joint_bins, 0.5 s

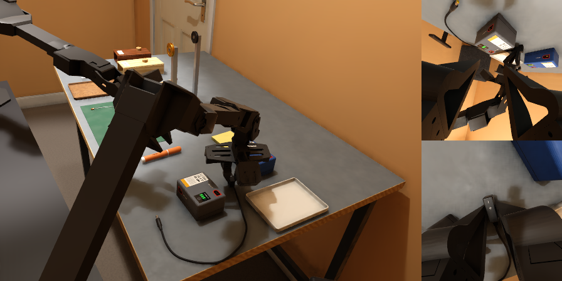R joints 24 41 74 7 58 137, 546 -230 25, 8 15 -98, 90 -45 1, 13. L joints 62 45 58 1 25 -2, 395 -152 136, 37 -69 -62, 89 46 1, 36. Camera 94 -687 542, 53 65 -54, 81 -59 9

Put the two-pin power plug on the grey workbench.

142 146 88 125 147 143 31 128 128 128 128 128 128 140
